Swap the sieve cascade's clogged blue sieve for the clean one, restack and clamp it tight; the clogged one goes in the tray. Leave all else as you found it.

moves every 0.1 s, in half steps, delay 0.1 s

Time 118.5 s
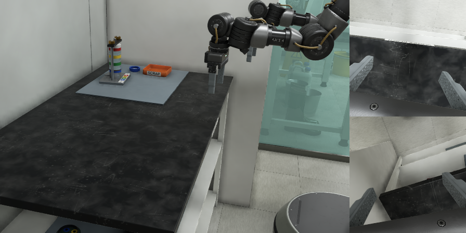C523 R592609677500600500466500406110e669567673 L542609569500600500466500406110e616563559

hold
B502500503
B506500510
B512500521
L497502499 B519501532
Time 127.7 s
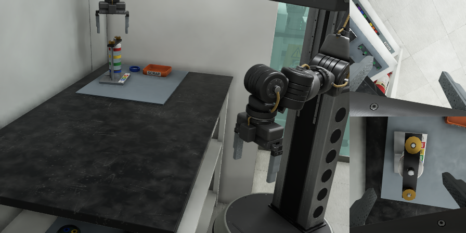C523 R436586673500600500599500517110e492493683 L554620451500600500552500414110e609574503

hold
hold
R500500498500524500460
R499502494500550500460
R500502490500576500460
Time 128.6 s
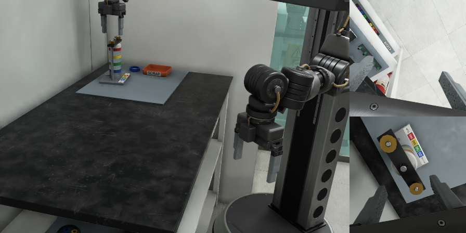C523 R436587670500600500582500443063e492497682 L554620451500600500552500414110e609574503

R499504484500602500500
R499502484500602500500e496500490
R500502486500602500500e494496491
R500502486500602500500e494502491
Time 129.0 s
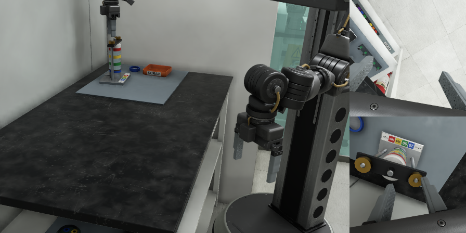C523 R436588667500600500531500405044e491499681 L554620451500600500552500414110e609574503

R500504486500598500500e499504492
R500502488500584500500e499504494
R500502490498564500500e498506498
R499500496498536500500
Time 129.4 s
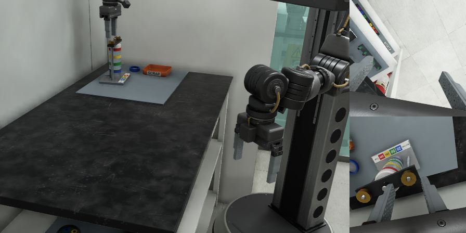C523 R436588664500600500463500407044e491499679 L554620451500600500552500414110e609574503

R500500500500514500500
hold
hold
R502508498500504500500
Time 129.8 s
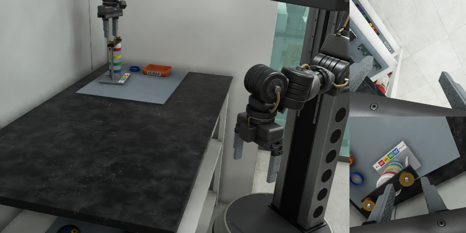C523 R436588663500600500448500414044e491500679 L554620451500600500552500414110e609574503

R504514497500508500500
R504522499500514500500
R502526500500520500500
R500524502500518500500
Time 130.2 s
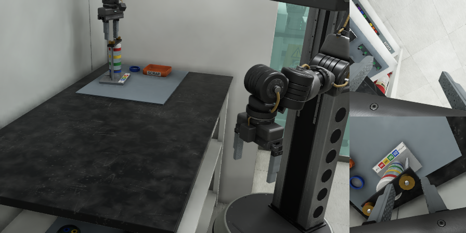C523 R436591663500600500443500418044e491501679 L554620451500600500552500414110e609574503

R500518502500514500500
hold
hold
hold
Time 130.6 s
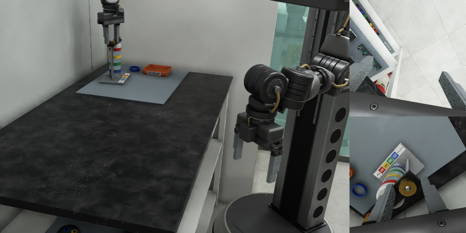C523 R436595663500600500435500424044e491504677 L554620451500600500552500414110e609574503

R500500500
R500500500500500500492
hold
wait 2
R500500500500500500492
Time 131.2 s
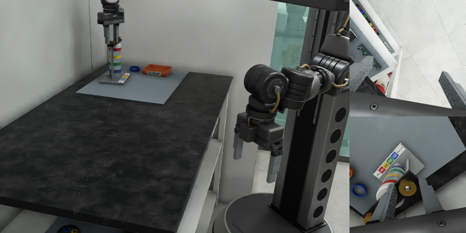C523 R436595663500600500435500424036e491504677 L554620451500600500552500414110e609574503

hold
R500500500500500500492
hold
R500500500500496500500
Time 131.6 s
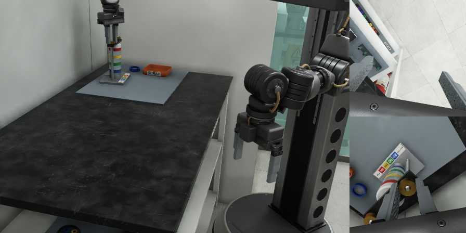C523 R436595663500600500435500424027e491504677 L554620451500600500552500414110e609574503

R500500500500476502500
R500500500500450502492
R500500500500422500500
R500500500500402500500
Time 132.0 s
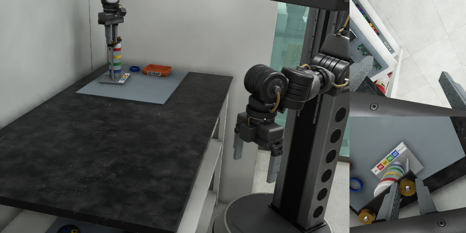C523 R436595663500600500449500414026e491503678 L554620451500600500552500414110e609574503

R500500500500392500500e500482500
R500500500500390500500
R500500500500390500500
R500500500500390500500
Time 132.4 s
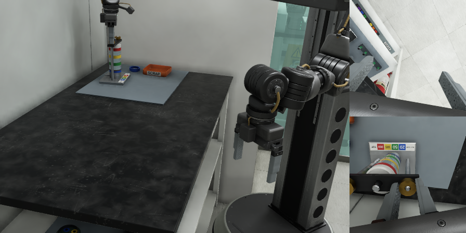C523 R436595663500600500531500405026e490500677 L554620451500600500552500414110e609574503

R500500500500390500500
R500500500500388500500e499480496
R500500500500390500500
R500500500500390500500
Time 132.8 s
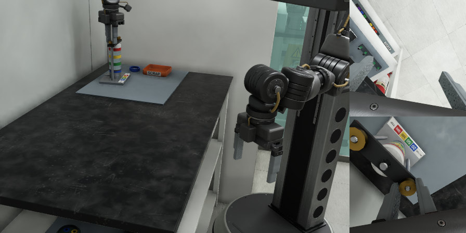C523 R436595663500600500585500448026e490497677 L554620451500600500552500414110e609574503

R500500500500392500500e500500500
R500500500500392500500
R500500500500390500500e500504500
R500500500500388500500
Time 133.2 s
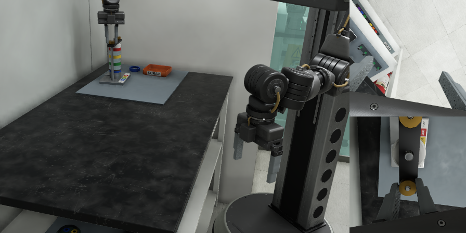C523 R436595663500600500597500524026e490496677 L554620451500600500552500414110e609574503

R500500500500390500500e498500498
R500500500500390500500
R500500500500390500500e500504500
R500500500500390500500
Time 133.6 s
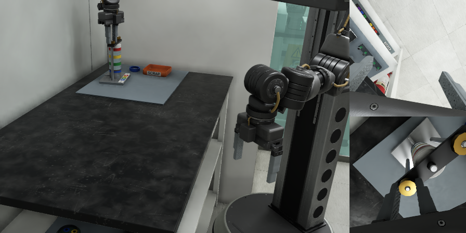C523 R436595663500600500541500591026e489496676 L554620451500600500552500414110e609574503

R500500500500390500500e500504500
R500500500500392502500
R500500500500392502500e499500504
R500500500500390500500
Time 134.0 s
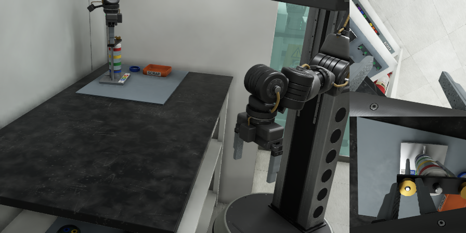C523 R436595663500600500473500596026e490496676 L554620451500600500552500414110e609574503

R500500500500388500500e500504500
R500500498500390500500
R500500500500392500500e502504502
R500500498500390500500
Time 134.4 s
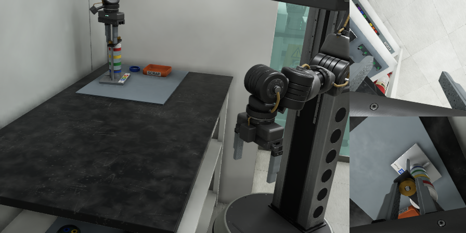C523 R436595663500600500412500548026e490496676 L554620451500600500552500414110e609574503

R500500498500396500500
R500500498500408500500
R500500500500444500500
R500500500500478500500
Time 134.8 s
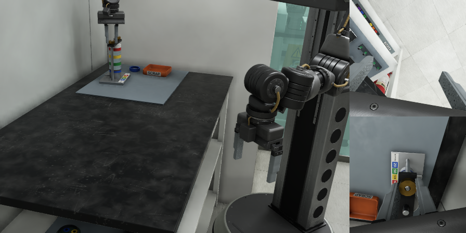C523 R436595663500600500403500476026e489494676 L554620451500600500552500414110e609574503

hold
hold
R500500500500502500510
hold
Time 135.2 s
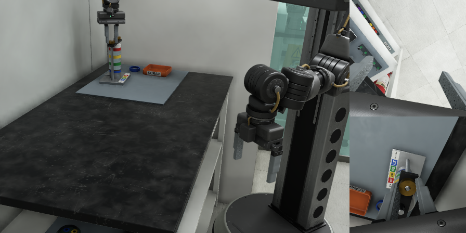C523 R436595663500600500406500467026e489494676 L554620451500600500552500414110e609574503

hold
hold
R500500500500504500500
R500500500500524500500
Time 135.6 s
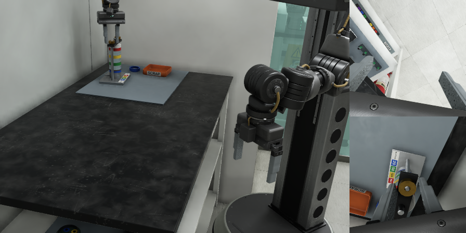C523 R436595663500600500406500467036e489494675 L554620451500600500552500414110e609574503

R502498500500550500500
R502500500500578500500
R500500500500598500500
R500500500500606500500
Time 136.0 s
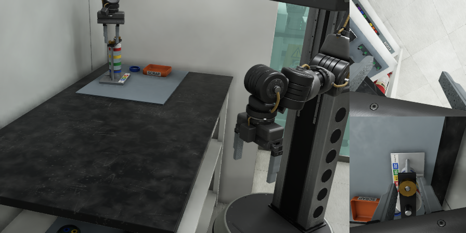C523 R436595663500600500400500500036e489495676 L554620451500600500552500414110e609574503

R500498500500610500500
R500500500500610500500
R500500500500610500500
R502500500500610500500
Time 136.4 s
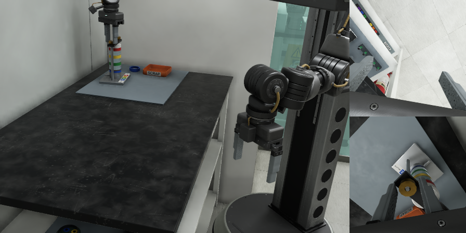C523 R436595663500600500437500578036e490500677 L554620451500600500552500414110e609574503

R502500500500610500500
R500500500500610500500
R500500500500610500500
R500500500500610500500
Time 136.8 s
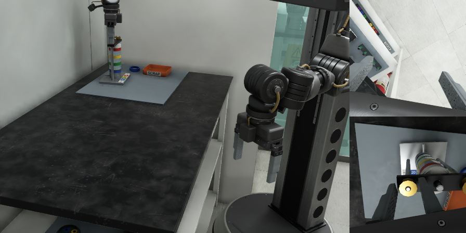C523 R436595663500600500502500600036e491502678 L554620451500600500552500414110e609574503

R500498500500610500500
R500498500500610500500
R502500500500608498500e499506496
R500500500500608500500
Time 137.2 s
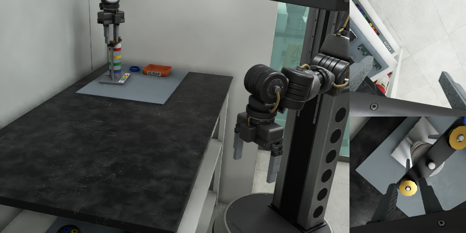C523 R436595663500600500579500561036e491506678 L554620451500600500552500414110e609574503

R500500500500610500500e500500500
R500500500500610500500e500494500
R500498500500612500500 L500500500
R502500500500612500500e498500500
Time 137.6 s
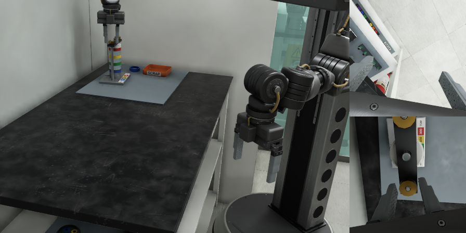C523 R436595663500600500600500496036e491505678 L554620451500600500552500414110e609574503

R502500500500610500500
R500500500500610500500e500498498
R500500502500608500500
R500498500498610500500e498498500
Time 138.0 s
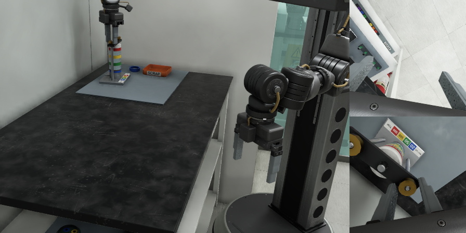C523 R436595663500600500566500425036e491506678 L554620451500600500552500414110e609574503

R502500500498610500500
R500498500500610500500e500496500
R500500502500610498500
R500498498500604500500
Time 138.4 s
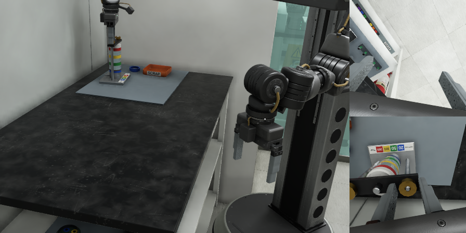C523 R436595663500600500482500402036e491506678 L554620451500600500552500414110e609574503

R502502500500590500500
R500500500500556500500
hold
hold
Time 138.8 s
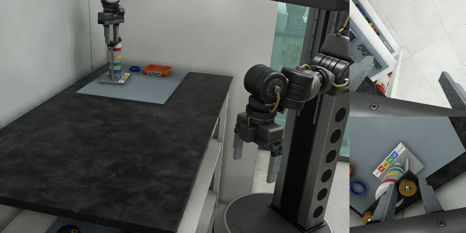C523 R436595663500600500435500424036e491507678 L554620451500600500552500414110e609574503

hold
R500500498500500500492
hold
hold
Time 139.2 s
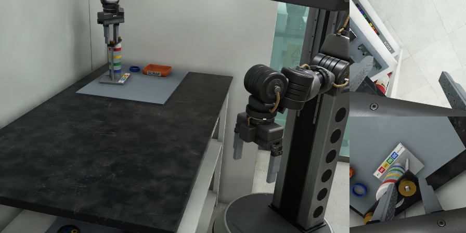C523 R436595663500600500435500424028e491508677 L554620451500600500552500414110e609574503

R500498500500500500492
hold
hold
R500498500500496500500
R500498500500476500492
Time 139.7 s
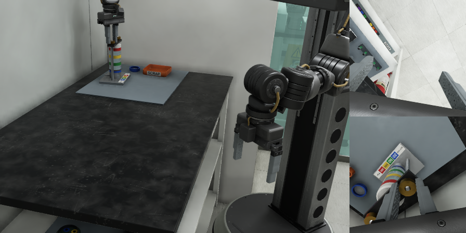C523 R436595663500600500435500424027e491508678 L554620451500600500552500414110e609574503

R500498500500450500500
R500498500500422500500e500484502
R500498500500402500500
R500498500500392500500e500478502
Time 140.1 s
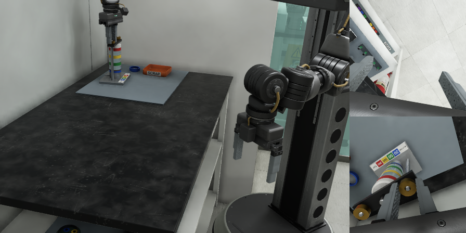C523 R436595663500600500472500404027e491505678 L554620451500600500552500414110e609574503

R500498500500388500500
R500498500500390500500
R500498500500392500500
R500498500500390500500
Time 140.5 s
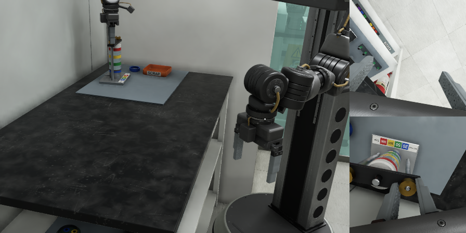C523 R436595663500600500549500413027e491502678 L554620451500600500552500414110e609574503

R500498500500390500500
R500498500500390500500
R500498500500390500500
R500498500500390500500
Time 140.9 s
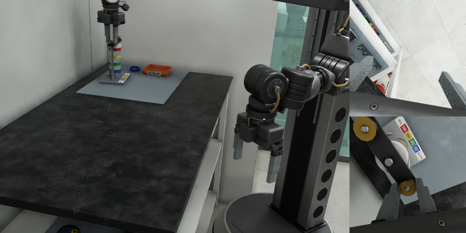C523 R436595663500600500594500465027e490500678 L554620451500600500552500414110e609574503

R500498500500388500500e497480496
R500498500500390500500
R500498500500390500500
R500498500500392500500e502494500
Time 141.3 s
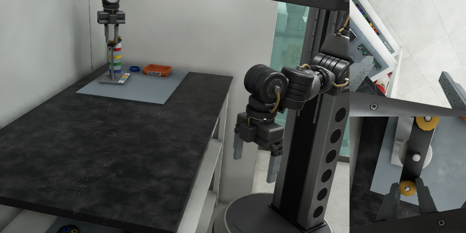C523 R436595663500600500585500552027e490496677 L554620451500600500552500414110e609574503

R500498500500390500500
R500498500500390500500e498498498
R500498500500390500500e500504500
R500498500500390500500
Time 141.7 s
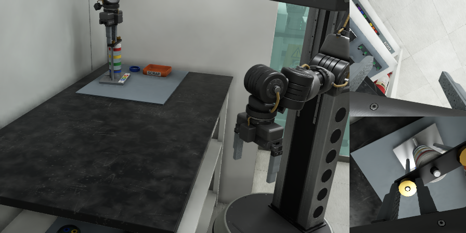C523 R436595663500600500532500595027e490496677 L554620451500600500552500414110e609574503

R500498500500390500500e500496498
R500498500500390500500e500504500
R500498500500388500500
R500498500500390500500e500498498
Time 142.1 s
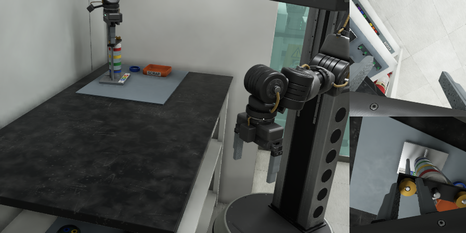C523 R436595663500600500446500584027e490496677 L554620451500600500552500414110e609574503

R500498500500390500500e500504500
R500498500500390500500
R500498500500392500500
R500498500500396500500e502494498
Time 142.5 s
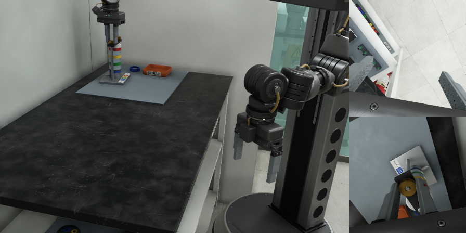C523 R436595663500600500404500529027e490496676 L554620451500600500552500414110e609574503

R500498498500408500500
R500498500500444500500
R500498500500478500500
hold
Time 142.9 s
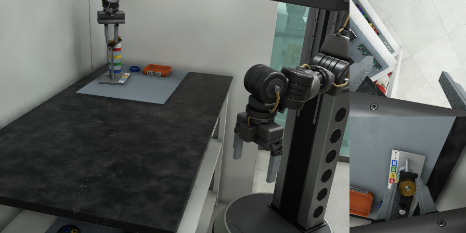C523 R436595663500600500405500469027e489495676 L554620451500600500552500414110e609574503

hold
R500498500500500500510
hold
hold
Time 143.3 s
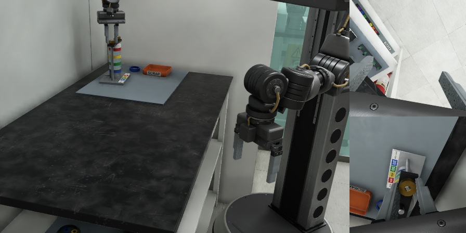C523 R436594663500600500406500467037e489494676 L554620451500600500552500414110e609574503

hold
R502502500500506500500
R502502500500526500500
R500500500500550500500
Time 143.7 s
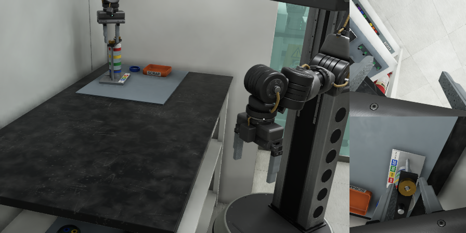C523 R436595663500600500405500470037e489495676 L554620451500600500552500414110e609574503

R500498500500576500500
R500500500500598500500
R500500500500608500500
R500500500500610500500
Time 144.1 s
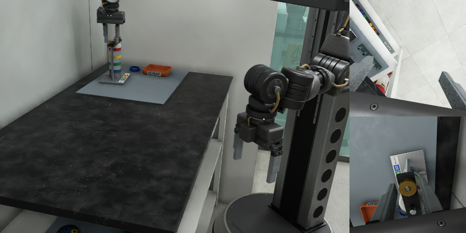C523 R436595663500600500402500519037e490497677 L554620451500600500552500414110e609574503

R500500500500610500500
R502500500500610500500
R502500500500610500500
R500498500500610500500
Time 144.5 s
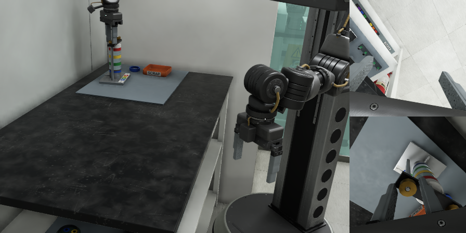C523 R436595663500600500445500584037e490501677 L554620451500600500552500414110e609574503

R500498500500610500500
R500500500500610500500
R500500502500610500500
R500500500500610500500
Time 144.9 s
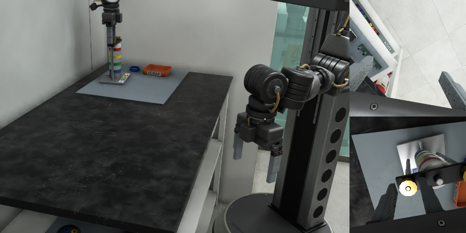C523 R436595663500600500531500595037e491504678 L554620451500600500552500414110e609574503

R502500500500610500500
R500500500500608500500e498498498
R500500502500610498500
R500498498500610500500e495494497
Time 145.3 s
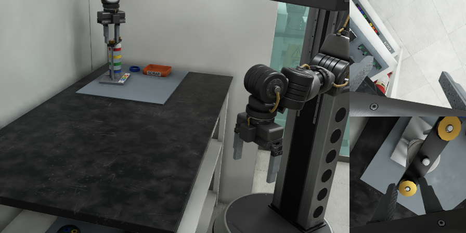C523 R436595664500600500585500553037e491506678 L554620451500600500552500414110e609574503

R502500498500610500500
R502498500500610500500e500500502
R500500502500610500500e498496498
R500500500500610500500
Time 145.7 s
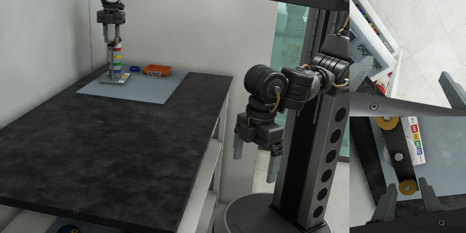C523 R436594663500600500594500466037e491505678 L554620451500600500552500414110e609574503

R500500498500610500500e497500496
R502500500500610500500
R500498500498610500500e500502502
R500498502498610500500
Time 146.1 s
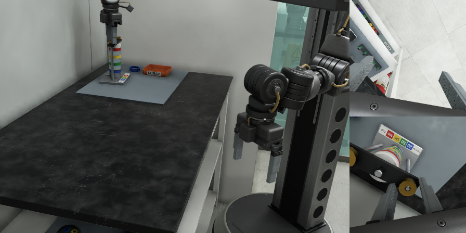C523 R436595663500600500550500413037e491505678 L554620451500600500552500414110e609574503

R500500502500610500500e498496498
R502502500500608500500
R500498498500602500500
R502500500500592500500
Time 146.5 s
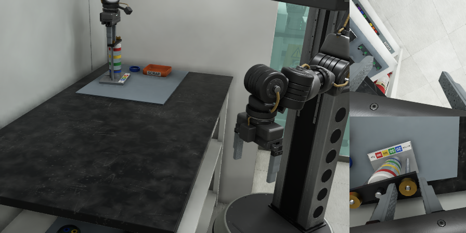C523 R436595663500600500473500404037e491505678 L554620451500600500552500414110e609574503

R500500500500558500500
hold
hold
hold
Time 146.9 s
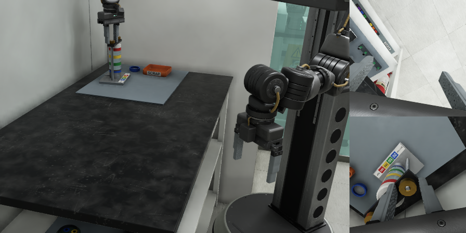C523 R436595664500600500435500424037e491507678 L554620451500600500552500414110e609574503

R500498498500500500492
hold
hold
R502500500500500500492
